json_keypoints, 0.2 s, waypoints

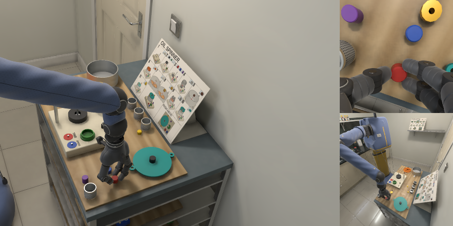R 839 -458 56, 0 0 -100, 77 64 0, 15, tips 0 -19 177, 15 18 178, -15 19 178. Base. Camera 807 -1327 1141, 17 74 -65, 98 -14 11
{"arm": {"points": [839.6, -458.1, 175.6, 825.7, -469.1, 55.7, 852.4, -447.0, 55.6], "thumb": [0.0, -18.6, 176.5], "index": [15.2, 17.8, 177.9], "middle": [-15.2, 19.3, 178.2]}, "base": [0.0, 0.0, 0.000]}

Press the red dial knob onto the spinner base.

{"arm": {"points": [819.7, -433.5, 198.6, 811.4, -439.7, 78.6, 826.7, -426.8, 78.6], "thumb": [0.0, -8.9, 173.2], "index": [15.2, 9.4, 175.0], "middle": [-15.2, 9.9, 175.2]}, "base": [0.0, 0.2, 0.000]}
